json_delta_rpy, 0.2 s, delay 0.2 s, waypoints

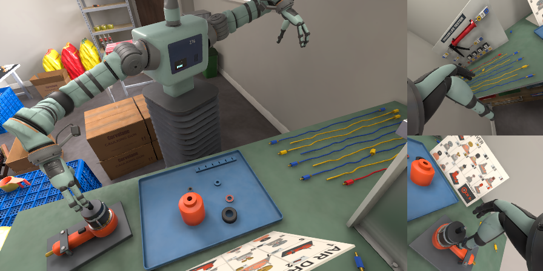R 378 -612 191, 0 1 -100, 99 -14 0, 66, tips 12 0 105, 20 79 106, 5 78 105. L 455 233 362, 0 0 -100, -100 0 0, 81, tips 13 10 103, 18 -89 104, 3 -90 105. Base. Camera 846 -544 609, -61 47 -64, 67 73 -10

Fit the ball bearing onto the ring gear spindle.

{"right": {"position": {"x": 6.8, "y": 7.4, "z": 10.0}, "rotation": {"roll": 0.1, "pitch": 0.0, "yaw": -0.2}, "grip": 0.76, "thumb": {"thumb_x": 1.0, "thumb_y": 4.5, "thumb_z": 0.0}, "index": {"index_x": -1.0, "index_y": -4.0, "index_z": 0.0}, "middle": {"middle_x": 0.0, "middle_y": -5.5, "middle_z": 0.0}}, "left": {"position": {"x": -0.1, "y": -0.3, "z": 0.2}, "rotation": {"roll": -0.1, "pitch": 0.0, "yaw": 0.0}}, "base": {"forward": 0.2, "left": 0.8, "turn_left": 0.0}}
